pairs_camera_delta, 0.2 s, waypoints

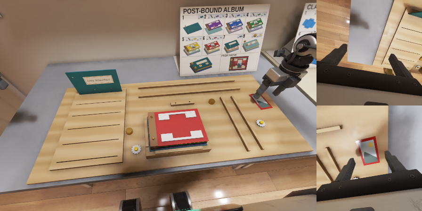R 445 -47 554, 0 62 79, 98 -15 11, 78. L -480 -52 358, 0 62 78, 99 -9 7, 110. Base. Head -7 52. Camera 464, 0 -62 -79

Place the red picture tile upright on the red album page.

R: position x=-2 y=+20 z=+25 rotation rx=-0.2 ry=+0.3 rz=+0.1 | L: position x=+1 y=+0 z=+0 rotation rx=+0.5 ry=+0.6 rz=-0.4 | base forward=+1 left=+0 turn_left=+0.0
